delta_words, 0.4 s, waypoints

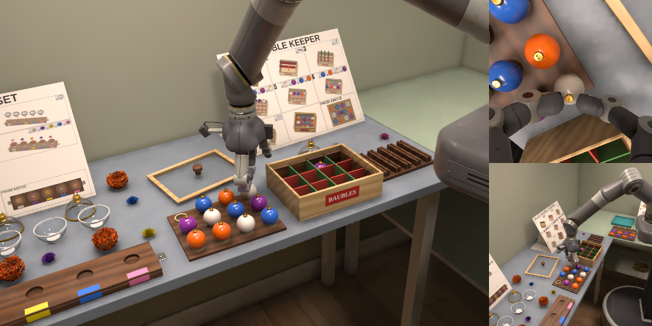R -32 601 969, 0 100 0, 19 0 98, 12, tips 0 -19 158, 30 125 157, 0 16 160, -30 124 157. Base. Camera 1455, -3 49 87, 100 7 0

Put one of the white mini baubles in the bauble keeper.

R right 0 tipaway 0 close 10t500505500i500500500m500495500r500500500 B500500500
